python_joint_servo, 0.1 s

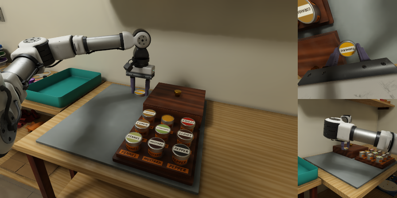R joints -35 97 82 96 82 97 117, 753 -120 961, 0 0 -100, -2 100 0, 52. Torso joints 607. Base. Camera 104 -367 1302, 84 26 -48, 32 -94 5
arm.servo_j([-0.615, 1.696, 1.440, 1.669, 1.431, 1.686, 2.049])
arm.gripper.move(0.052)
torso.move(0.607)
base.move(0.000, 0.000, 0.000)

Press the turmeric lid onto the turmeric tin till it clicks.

arm.servo_j([-0.552, 1.705, 1.438, 1.745, 1.413, 1.675, 1.910])
arm.gripper.move(0.035)
